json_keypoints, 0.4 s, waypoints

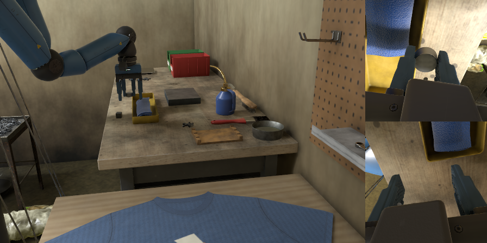R 452 117 112, 0 -1 -100, 100 0 0, 66. L 443 324 73, 0 -1 -100, -100 0 0, 30. Base. Camera 481 -1161 450, 12 93 -33, 99 -14 -3
{"right": {"points": [452.3, 117.7, 232.0, 408.8, 117.1, 112.1, 495.1, 117.0, 111.9]}, "left": {"points": [443.7, 324.4, 192.8, 418.1, 323.8, 73.0, 468.2, 323.8, 72.7]}, "base": [0.0, 0.0, 0.000]}

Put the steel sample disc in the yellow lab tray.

{"right": {"points": [452.5, 117.9, 231.8, 408.9, 117.3, 112.0, 495.2, 117.3, 111.7]}, "left": {"points": [499.6, 380.9, 186.5, 489.6, 380.9, 66.5, 509.6, 380.9, 66.5]}, "base": [0.1, 0.1, 0.000]}
